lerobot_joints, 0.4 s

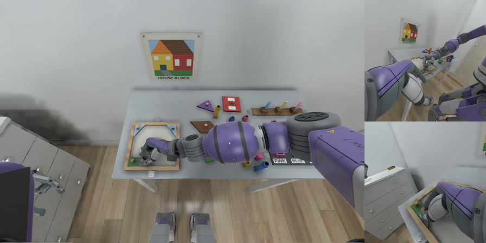R joints 64 24 -108 96 -1 -12 113, 273 147 30, -42 61 -67, 83 56 0, 2, tips 15 35 125, 16 59 126, 6 44 69, -10 41 61. L joints -48 51 39 100 127 -79 -47, 130 354 140, -38 -66 -64, -87 49 1, 27, tips 15 -18 125, 15 -75 126, 7 -44 74, -10 -40 66. Torso joints 512. Base. Head 0 59. Camera 103 0 592, 52 0 -86, 0 -100 0
{"right_j1.pos": 63.8, "right_j2.pos": 23.7, "right_j3.pos": -108.1, "right_j4.pos": 96.4, "right_j5.pos": -1.2, "right_j6.pos": -11.9, "right_j7.pos": 113.1, "right_grip.pos": 2, "right_thumb_x.pos": 15.0, "right_thumb_y.pos": 34.8, "right_thumb_z.pos": 124.7, "right_index_x.pos": 15.7, "right_index_y.pos": 59.0, "right_index_z.pos": 126.0, "right_middle_x.pos": 6.4, "right_middle_y.pos": 44.0, "right_middle_z.pos": 68.7, "right_ring_x.pos": -9.7, "right_ring_y.pos": 41.3, "right_ring_z.pos": 60.8, "left_j1.pos": -48.4, "left_j2.pos": 50.7, "left_j3.pos": 39.2, "left_j4.pos": 100.4, "left_j5.pos": 126.6, "left_j6.pos": -79.3, "left_j7.pos": -47.4, "left_grip.pos": 28, "left_thumb_x.pos": 14.9, "left_thumb_y.pos": -18.0, "left_thumb_z.pos": 124.9, "left_index_x.pos": 15.1, "left_index_y.pos": -75.1, "left_index_z.pos": 125.8, "left_middle_x.pos": 6.5, "left_middle_y.pos": -44.0, "left_middle_z.pos": 73.6, "left_ring_x.pos": -10.0, "left_ring_y.pos": -40.3, "left_ring_z.pos": 65.8, "t1.pos": 512.0, "forward.pos": 0.0, "left.pos": 0.0, "turn_left.pos": 0.0, "pan.pos": 0.0, "tilt.pos": 58.9}

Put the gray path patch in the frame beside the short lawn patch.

{"right_j1.pos": 64.4, "right_j2.pos": 23.3, "right_j3.pos": -108.6, "right_j4.pos": 97.1, "right_j5.pos": -1.1, "right_j6.pos": -13.6, "right_j7.pos": 112.8, "right_grip.pos": 6, "right_thumb_x.pos": 14.9, "right_thumb_y.pos": 31.4, "right_thumb_z.pos": 124.9, "right_index_x.pos": 15.1, "right_index_y.pos": 62.5, "right_index_z.pos": 126.2, "right_middle_x.pos": 6.3, "right_middle_y.pos": 43.9, "right_middle_z.pos": 68.5, "right_ring_x.pos": -9.7, "right_ring_y.pos": 41.3, "right_ring_z.pos": 61.4, "left_j1.pos": -48.4, "left_j2.pos": 50.7, "left_j3.pos": 39.2, "left_j4.pos": 100.4, "left_j5.pos": 126.6, "left_j6.pos": -79.3, "left_j7.pos": -47.4, "left_grip.pos": 27, "left_thumb_x.pos": 15.0, "left_thumb_y.pos": -17.9, "left_thumb_z.pos": 124.9, "left_index_x.pos": 14.7, "left_index_y.pos": -74.6, "left_index_z.pos": 125.8, "left_middle_x.pos": 6.1, "left_middle_y.pos": -44.1, "left_middle_z.pos": 73.2, "left_ring_x.pos": -9.9, "left_ring_y.pos": -40.4, "left_ring_z.pos": 65.6, "t1.pos": 512.0, "forward.pos": 0.1, "left.pos": -0.1, "turn_left.pos": 0.0, "pan.pos": 0.0, "tilt.pos": 58.9}
